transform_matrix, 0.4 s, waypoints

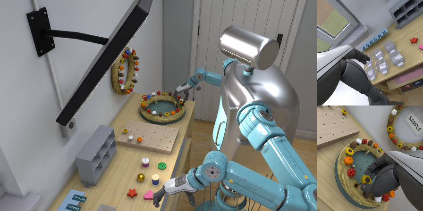R 298 -466 88, 0 0 -100, 99 -11 0, 21, tips 15 29 124, 24 65 125, 7 65 125. L 323 441 273, 0 0 -100, -100 0 0, 96, tips 15 12 123, 21 -106 124, 4 -106 125. Base. Camera 333 990 1026, 6 -83 -56, -100 -7 -1
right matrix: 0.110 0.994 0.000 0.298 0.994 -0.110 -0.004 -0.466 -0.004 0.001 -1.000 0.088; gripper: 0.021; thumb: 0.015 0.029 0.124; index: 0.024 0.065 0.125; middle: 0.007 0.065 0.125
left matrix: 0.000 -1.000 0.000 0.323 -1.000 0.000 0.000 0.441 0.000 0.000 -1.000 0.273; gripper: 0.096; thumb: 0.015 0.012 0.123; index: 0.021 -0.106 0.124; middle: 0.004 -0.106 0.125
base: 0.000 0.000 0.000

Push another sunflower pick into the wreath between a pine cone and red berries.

right matrix: 0.110 0.994 0.000 0.299 0.994 -0.110 -0.005 -0.465 -0.005 0.001 -1.000 0.074; gripper: 0.006; thumb: 0.019 0.061 0.110; index: 0.021 0.048 0.119; middle: 0.006 0.049 0.118
left matrix: -0.001 -1.000 0.000 0.323 -1.000 0.001 0.000 0.441 0.000 0.000 -1.000 0.272
